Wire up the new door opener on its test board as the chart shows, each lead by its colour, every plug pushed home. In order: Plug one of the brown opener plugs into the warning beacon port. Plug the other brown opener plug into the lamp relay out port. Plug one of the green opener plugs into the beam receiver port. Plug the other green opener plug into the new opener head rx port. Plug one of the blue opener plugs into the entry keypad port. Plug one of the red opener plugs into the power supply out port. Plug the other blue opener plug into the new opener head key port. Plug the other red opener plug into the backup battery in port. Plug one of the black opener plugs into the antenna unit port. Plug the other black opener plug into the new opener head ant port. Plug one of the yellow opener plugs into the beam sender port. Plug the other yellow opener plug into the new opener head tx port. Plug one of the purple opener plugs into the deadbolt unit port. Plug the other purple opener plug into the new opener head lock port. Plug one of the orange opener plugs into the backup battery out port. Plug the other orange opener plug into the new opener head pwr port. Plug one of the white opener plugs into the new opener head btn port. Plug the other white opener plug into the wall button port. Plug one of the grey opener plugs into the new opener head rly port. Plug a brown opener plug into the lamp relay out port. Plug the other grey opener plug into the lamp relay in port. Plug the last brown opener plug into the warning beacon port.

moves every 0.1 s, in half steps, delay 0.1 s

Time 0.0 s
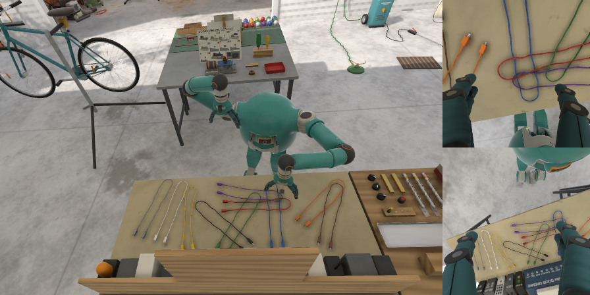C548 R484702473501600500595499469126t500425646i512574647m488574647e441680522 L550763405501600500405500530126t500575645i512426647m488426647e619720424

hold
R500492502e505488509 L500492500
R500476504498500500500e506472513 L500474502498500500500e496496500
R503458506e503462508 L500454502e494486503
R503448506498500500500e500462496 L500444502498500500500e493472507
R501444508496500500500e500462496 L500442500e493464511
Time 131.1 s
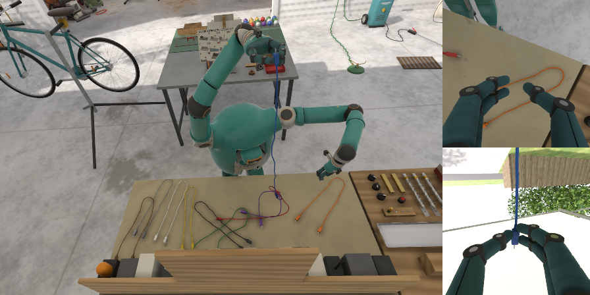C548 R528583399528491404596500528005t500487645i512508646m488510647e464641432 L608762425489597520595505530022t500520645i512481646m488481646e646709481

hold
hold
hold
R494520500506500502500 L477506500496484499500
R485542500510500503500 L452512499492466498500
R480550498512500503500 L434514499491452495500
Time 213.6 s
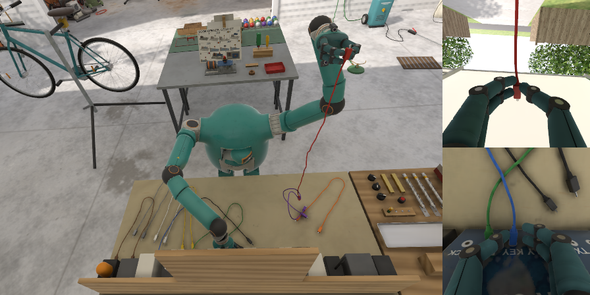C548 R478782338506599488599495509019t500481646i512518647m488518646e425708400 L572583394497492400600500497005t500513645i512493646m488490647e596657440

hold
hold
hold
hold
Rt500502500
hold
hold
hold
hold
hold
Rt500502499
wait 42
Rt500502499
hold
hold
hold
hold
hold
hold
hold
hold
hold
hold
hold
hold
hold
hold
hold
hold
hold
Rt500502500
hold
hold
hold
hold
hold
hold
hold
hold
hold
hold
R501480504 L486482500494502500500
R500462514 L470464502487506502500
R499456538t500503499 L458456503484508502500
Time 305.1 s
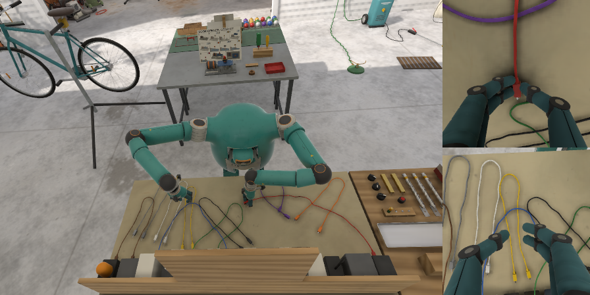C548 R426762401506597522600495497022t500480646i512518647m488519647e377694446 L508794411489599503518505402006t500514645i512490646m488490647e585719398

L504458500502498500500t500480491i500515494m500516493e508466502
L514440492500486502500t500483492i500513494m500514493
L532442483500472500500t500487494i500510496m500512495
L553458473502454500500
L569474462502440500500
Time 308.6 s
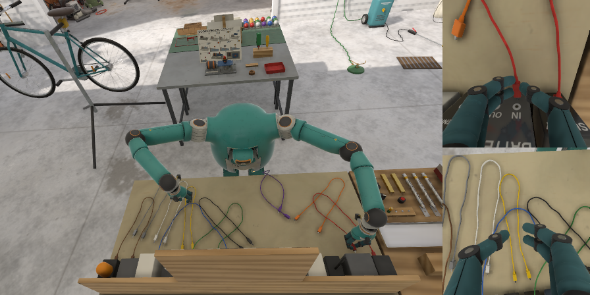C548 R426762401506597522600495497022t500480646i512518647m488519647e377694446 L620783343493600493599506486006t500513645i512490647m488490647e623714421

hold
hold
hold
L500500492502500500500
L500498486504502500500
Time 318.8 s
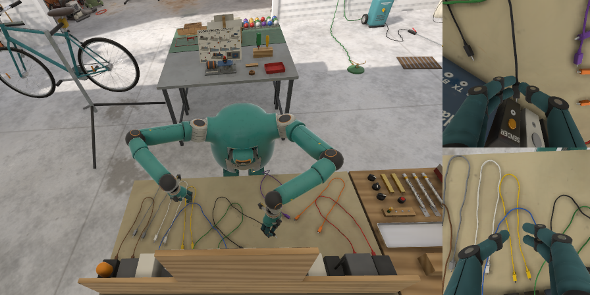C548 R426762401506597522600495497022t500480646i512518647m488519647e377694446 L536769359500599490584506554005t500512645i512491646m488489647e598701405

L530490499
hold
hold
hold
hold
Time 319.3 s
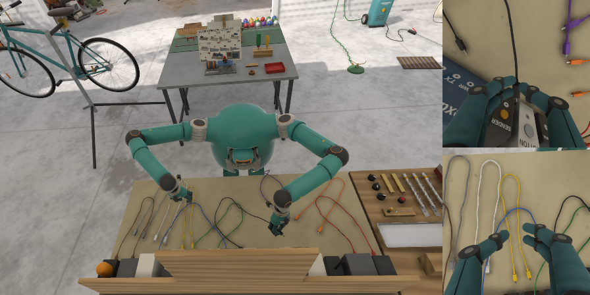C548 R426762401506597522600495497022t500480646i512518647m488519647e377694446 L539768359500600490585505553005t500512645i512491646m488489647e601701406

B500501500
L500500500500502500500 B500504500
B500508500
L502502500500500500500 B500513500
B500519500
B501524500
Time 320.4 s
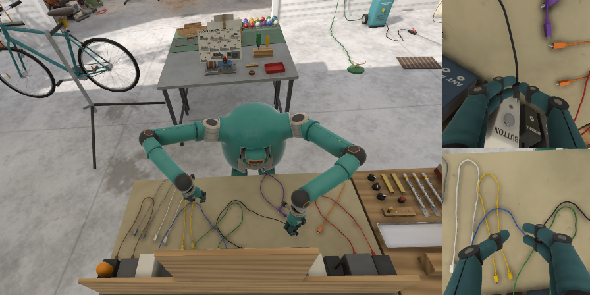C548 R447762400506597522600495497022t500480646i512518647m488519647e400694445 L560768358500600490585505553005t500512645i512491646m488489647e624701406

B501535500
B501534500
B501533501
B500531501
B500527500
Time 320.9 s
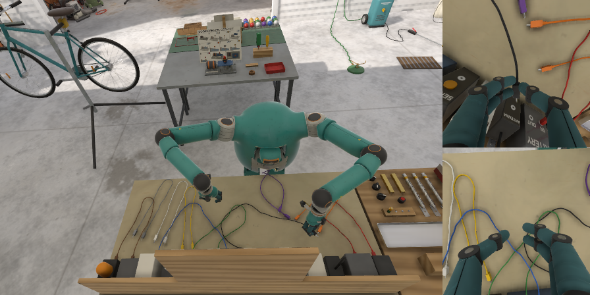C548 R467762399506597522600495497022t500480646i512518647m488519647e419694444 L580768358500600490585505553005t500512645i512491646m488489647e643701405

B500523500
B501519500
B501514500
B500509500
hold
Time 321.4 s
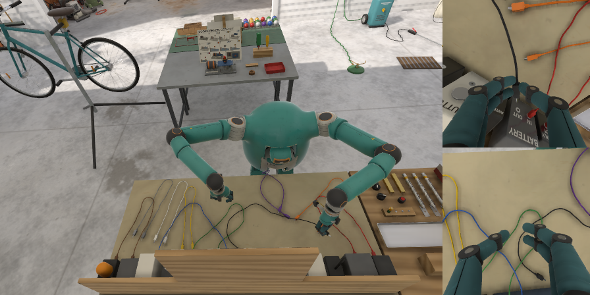C548 R477762398506597522600495497022t500480646i512518647m488519647e427694444 L590768357500600490585505553005t500512645i512491646m488489647e651701405

hold
hold
hold
hold
hold
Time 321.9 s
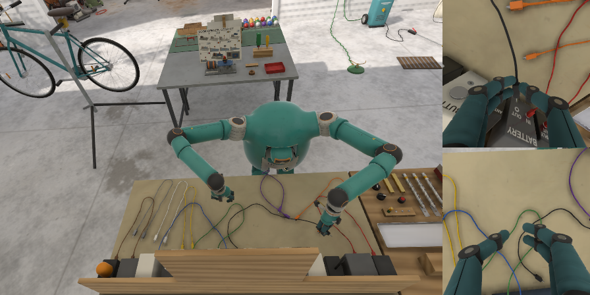C548 R478762398506597522600495497022t500480646i512518647m488519647e428694444 L591768357500600490585505553005t500512645i512491646m488489647e652701405

hold
hold
hold
L520512496500510500500
L536526489500524500500
L530538479500542500500
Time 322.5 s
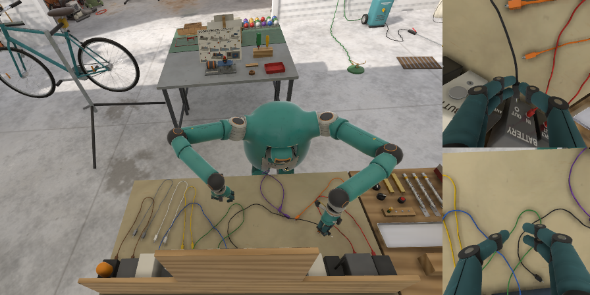C548 R478762399506597522600495497022t500480646i512518647m488519647e428694444 L594770357499600490588505548005t500512645i512491646m488489647e655703406

L509540470500556500500
L489538466500562500500
L473536465500560500500
L473532465500542498500e462520479
L481526466498522500500
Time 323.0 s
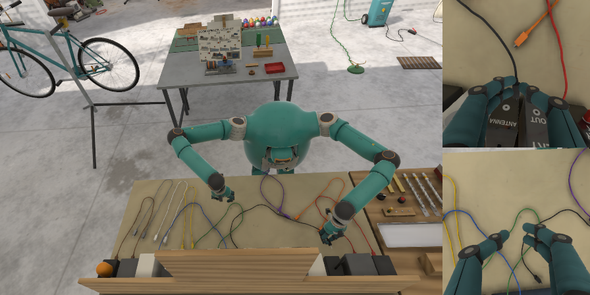C548 R478762398506597522600495497022t500480646i512518647m488519647e428694444 L593781348495600493600505499005t500512645i512491646m488489647e649711401

L490514478
hold
hold
hold
hold
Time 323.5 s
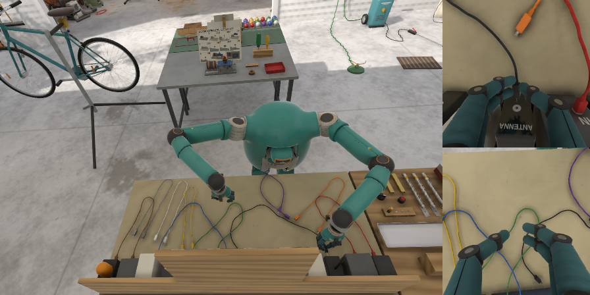C548 R478762399506597522600495497022t500480646i512518647m488519647e428694444 L591783345494600492600506493005t500512645i512491646m488489647e647713400

L500498494500502498500
L500496486500504498500
L500498484500504500500
L500500486
L500502488
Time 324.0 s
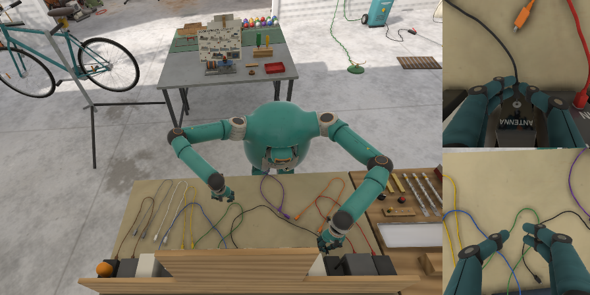C548 R478762398506597522600495497022t500480646i512518647m488519647e428694444 L591783342494600492599505490005t500512645i512491646m488489647e645713399

L500502490
L500502490
L500500486
L500498478
L499498470
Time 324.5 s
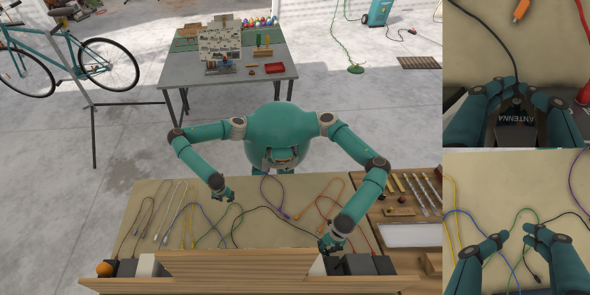C548 R478762399506597522600495497022t500480646i512518647m488519647e428694444 L591783339494600493599505490005t500512645i512491646m488489647e642714398

L499498474
hold
hold
hold
L500496484
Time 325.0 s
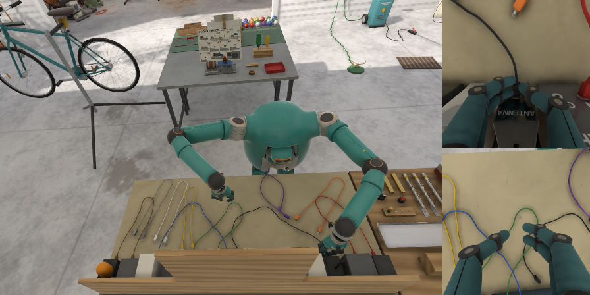C548 R478762399506597522600495497022t500480646i512518647m488519647e428694444 L591783337495600494599505490005t500512645i512491646m488489647e640715398

L500494482
hold
L500494482
L500498482
L500500482
hold
L500498482
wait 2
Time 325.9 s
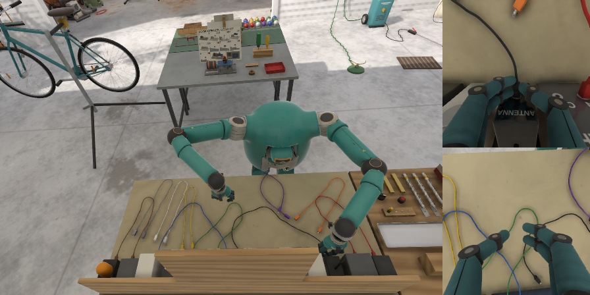C548 R478762399506597522600495497022t500480646i512518647m488519647e428694444 L591783337495600494599505490005t500512645i512491646m488489647e640715397

hold
L500498492
L500500502
L500500504t500487494i500509495m500511495
L500500502500500500500t500499498i500498498m500501498
Lt500507501i500491501m500493500
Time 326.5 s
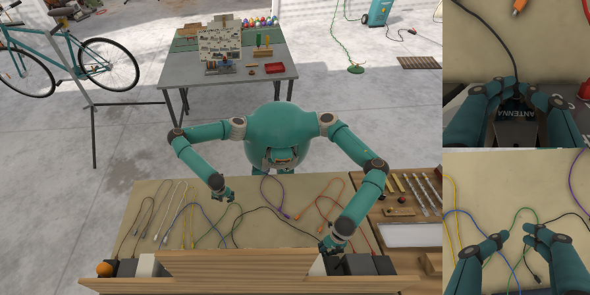C548 R478762398506597522600495497022t500480646i512518647m488519647e428694444 L591783337494600492599505490006t500513645i512490646m488488647e641715398

Lt500508501i500490501m500493500
Lt500508501i500491501m500493500
Lt500504500i500496500m500497500
Lt500501500
Lt500499500
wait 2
R507506474496492500500 L500478508
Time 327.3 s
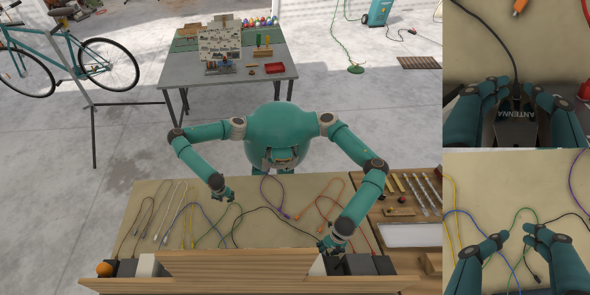C548 R478762399506597522600495497022t500480646i512518647m488519647e428694444 L591783337494600493599505490022t500520645i512481646m488481646e641715398

R517512446490480500500 L502456520e516468508
R526518417484470498500 L507452548e536460517
R534524395482464496500 L516460578504500500500e557466529
R538526383480460496500 L542466593510498500500e573470540
R537528379478458494500 L566474597514496500500e581474550
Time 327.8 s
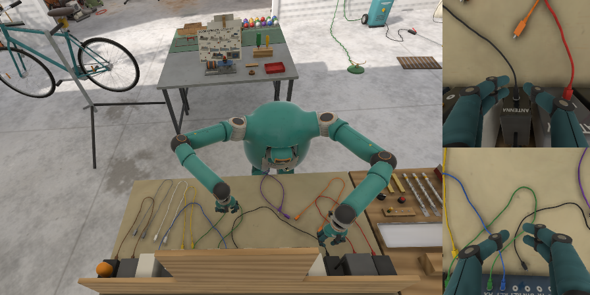C548 R484767378503599512597494522022t500480646i512518647m488519647e438697427 L593773350495600494599505491022t500520645i512481646m488481646e654706405

R536526381478460492500 L580478596518496500500
R534524389480462492500 L586478594520496500500
R526522411484468492500e541522459 L588478594522496498500
R517516438488478494500 L588480594522496498500
R507506468492490498500 L584480590520496500500
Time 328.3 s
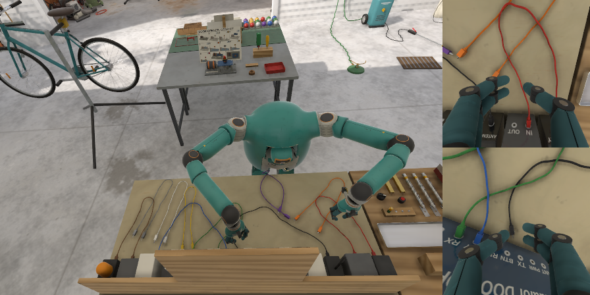C548 R493773349509600498583494555022t500480646i512518647m488519647e450704413 L616766377496599510600505495022t500520645i512481646m488481646e675701423

R502504492496496500500 L578482584518496500500
L563484567514498500500
L545490547512498500500
L523494526
L506498508
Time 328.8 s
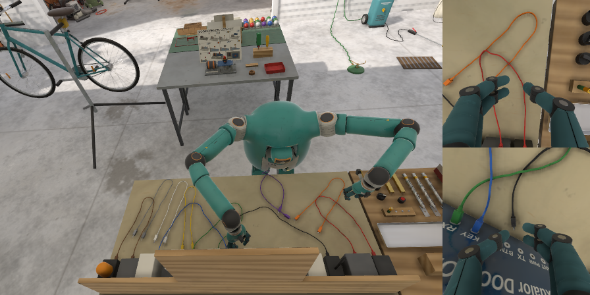C548 R494774347509599496582495558022t500480646i512518647m488519647e450705413 L633762396495597522600505499022t500520645i512481646m488481646e685699438

hold
hold
hold
R500528496504500502500
R502554492508500506500
R502566492510500506500
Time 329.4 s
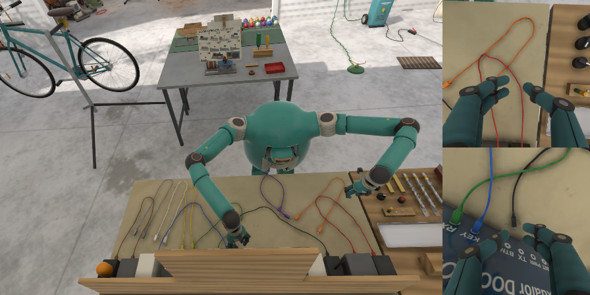C548 R493778346508600498582495557022t500480646i512518647m488519647e453708411 L633762396496597522600505499022t500520645i512481646m488481646e685699438

R500562494508500506500
R500556498504500504500
R500544500e510516492
R500524500
hold
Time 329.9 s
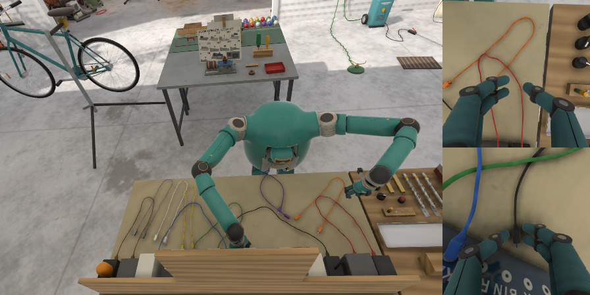C548 R493793345504600503582495557022t500480646i512518647m488519647e457714407 L633762396496597523600505499022t500520645i512481646m488481646e685699438

hold
Rt500505500i500496500m500496500
R500500500i500495500m500495500
Rt500505500i500495500m500495500
Rt500505500i500495500m500495500
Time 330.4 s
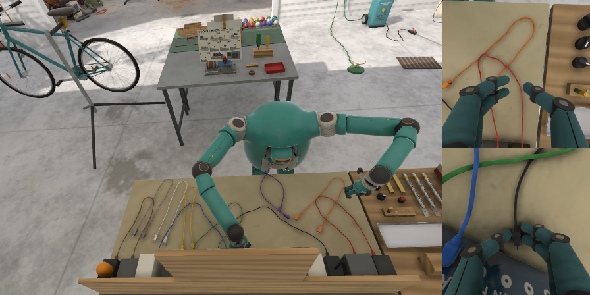C548 R493793345504600503582495557013t500484646i512514647m488515647e457714407 L633762396496597523600505499022t500520645i512481646m488481646e685699438

Rt500505500i500495500m500495500
Rt500501500i500495500m500498500
Ri500495500m500500499
Rt500504499i500498499m500497499
Rt500510497i500496498m500493498
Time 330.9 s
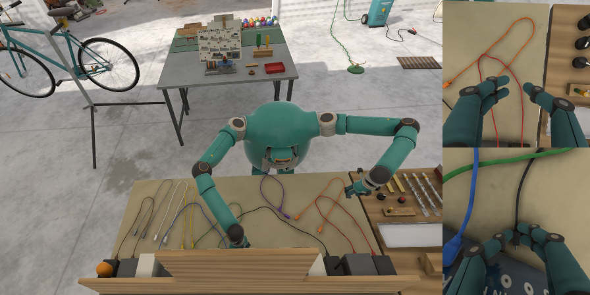C548 R494793345504600503582495557008t500486646i512510647m488513647e457714407 L633762396496597523600505499022t500520645i512481646m488481646e685699438

Rt500514494i500493496m500490496
Rt500515493i500490495m500488495
hold
Ri500490496
Rt500513494
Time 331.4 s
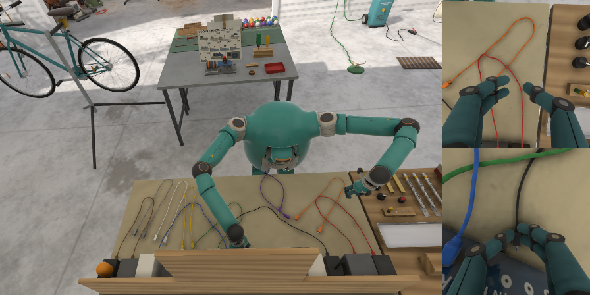C548 R493793345504600503582495557005t500489645i512509646m488513647e457714407 L633762396496597523600505499022t500520645i512481646m488481646e685699438

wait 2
R500478500t500516493i500489495m500486495
R504458500500502500500t500520490i500485493m500483493
R518448504500510500500t500521489i500484493m500482492
R538450509500518500500
R566464517498532498500
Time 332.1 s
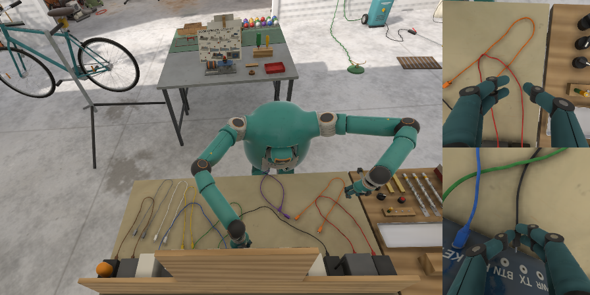C548 R498783346505600502586495551003t500490645i512507645m488513647e457709408 L633762396496597523600505499022t500520645i512481646m488481646e685699438

R592480522496544496500e524476489
R605488524496550498500e534474487
R598492520496548498500
R580502502496538498500
R556512485498528498500
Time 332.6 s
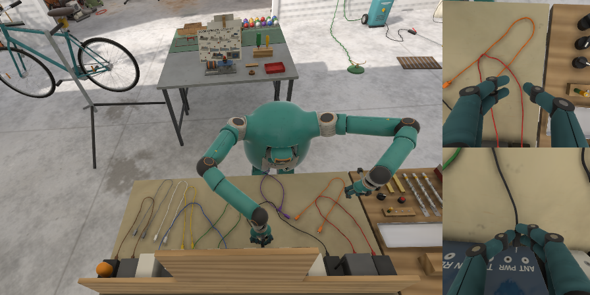C548 R523780350506600495599495513003t500490645i512507646m488513647e466705404 L633762396496597523600505499022t500520645i512481646m488481646e685699438

R529520471500518500500
R511520466
R502512478
R500504492498500498500
hold
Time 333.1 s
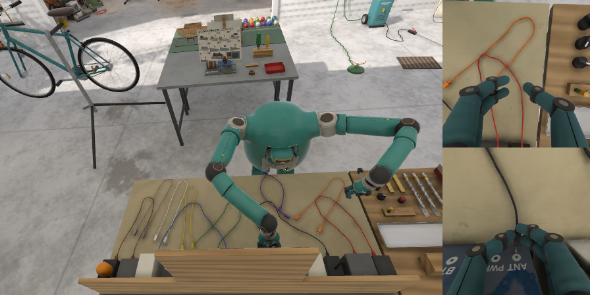C548 R527784344506600494600494504003t500490645i512507646m488513647e473708401 L633762396496597523600505499022t500520645i512481646m488481646e685699438

hold
hold
hold
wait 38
R512496520498476500500
R525494539496450500500e488488506
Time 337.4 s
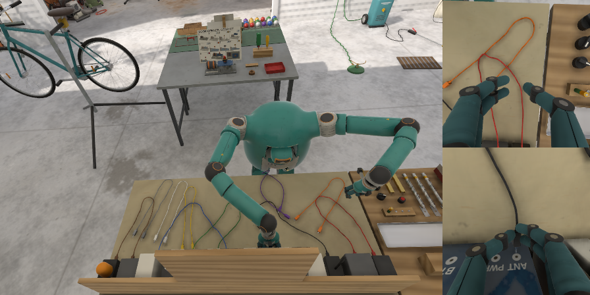C548 R527784345506600494600494507003t500490645i512507646m488513647e472708401 L633762396496597523600505499022t500520645i512481646m488481646e685699438

R529498547494438500500e488488506
R531506547494436500500e490496504
R523522536496452498500
R512534522500472498500
R506542510500486500500
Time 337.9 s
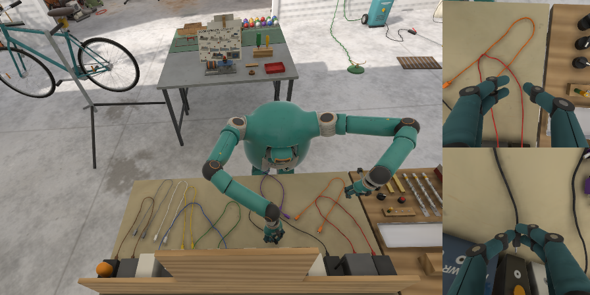C548 R534786356510599494583495555003t500490645i512507646m488513647e470709402 L633762396496597523600505499022t500520645i512481646m488481646e685699438

R504542502t500519490i500487494
R500526500t500511494i500495497m500489495
Rt500494499i500509500m500504498
Rt500483500i500520501m500514499
Rt500481501i500522502m500515500
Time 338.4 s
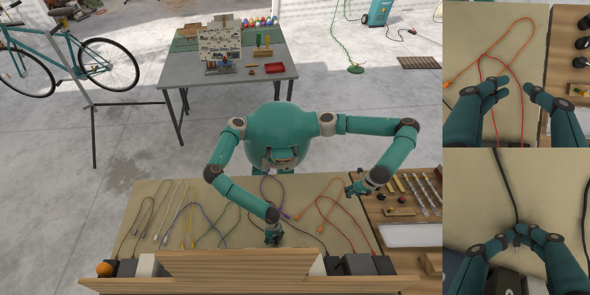C548 R535793357510599494581495558008t500487644i512510645m488515646e470712401 L633762396496597522600505499022t500520645i512481646m488481646e685699438

Rt500485501m500513501
Rt500494500i500506500m500505500
Rt500498500
hold
hold
R500474500
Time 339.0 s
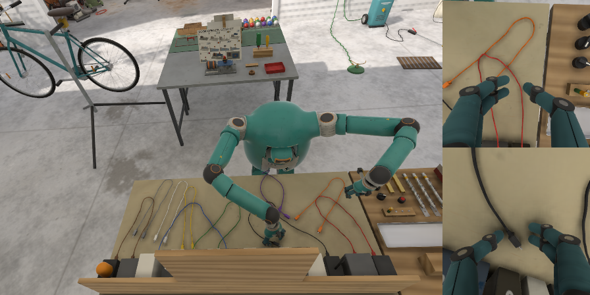C548 R535793357510599494581495558041t500470645i512528646m488528646e470712401 L633762396496597523600505499022t500520645i512481646m488481646e685699438

R500450500t500504500i500496500m500497500
R500442500m500496500
R500450500t500505500i500495500e498470506
R500470500t500504500i500496500m500496500
R500490500t500504500i500496500m500496500
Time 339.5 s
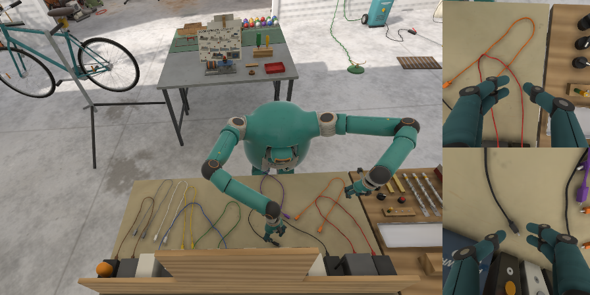C548 R535780357510599494581495558031t500476645i512523646m488524646e469705403 L633762396496597522600505499022t500520645i512481646m488481646e685699438

Rt500504500i500496500m500496500
Rt500501500i500500501m500501500
Rt500506498i500496499m500496499
Rt500501500i500498500m500498500
Rt500505499i500495499m500496500
Rt500510497i500491497m500492498
Rt500501500i500499500m500499500
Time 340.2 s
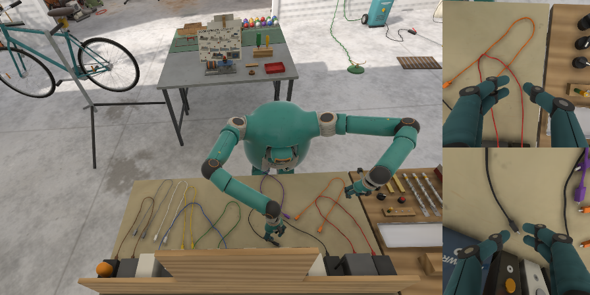C548 R535780357510599494581495558015t500484644i512516645m488517646e469705403 L633762396496597523600505499022t500520645i512481646m488481646e685699438

Rt500496502i500503501m500502501
R500500500500498500500
R500494496500484500500
R500488492500468500500
R500482490500456500500t500499500
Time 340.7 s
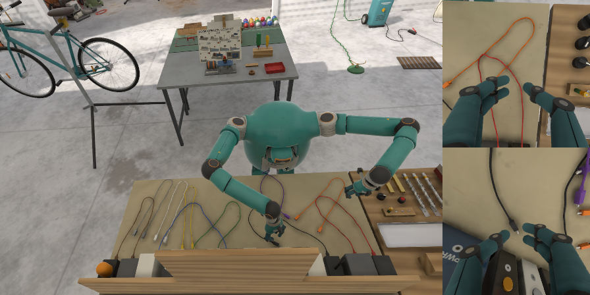C548 R535779356511599495576495565021t500481646i512518646m488519646e469706402 L633762396496597523600505499022t500520645i512481646m488481646e685699438

R500480490500452500500
R498482490500456500500
R498486492500462500500e508496498
R500492496500478500500
hold
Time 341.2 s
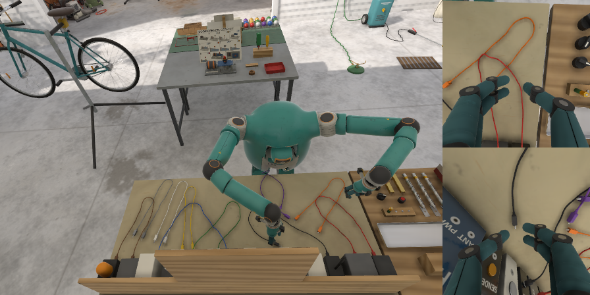C548 R535775354512599500545495589022t500480646i512519646m488519646e471706402 L633762396496597522600505499022t500520645i512481646m488481646e685699438

hold
hold
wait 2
R498526500
R498554500
R498566500
